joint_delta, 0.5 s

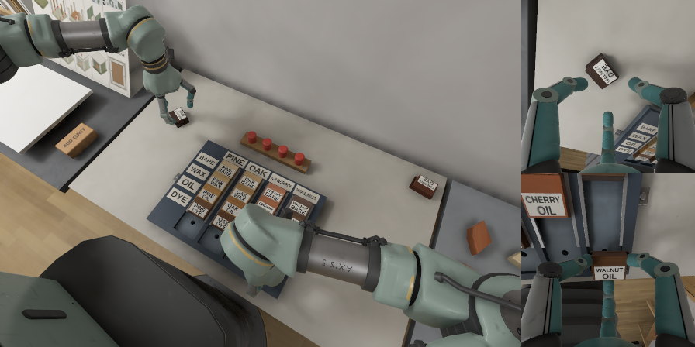R joints 88 27 -101 136 -133 106 10, 322 -105 61, 1 -7 -100, -41 -91 6, 45, tips 0 -33 147, 31 19 147, -19 12 144. L joints 92 53 -102 87 -117 96 -24, 530 364 69, -1 0 -100, 87 -49 0, 67, tips 0 42 147, 36 -21 147, -36 -21 146. Torso joints 390. Base. Camera 253 -149 655, 37 28 -88, 58 -81 -2

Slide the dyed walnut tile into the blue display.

R495497498502497500506485t500512496i486485494m503498499 L481494506445501488530499i501500500m500500500 B500500500
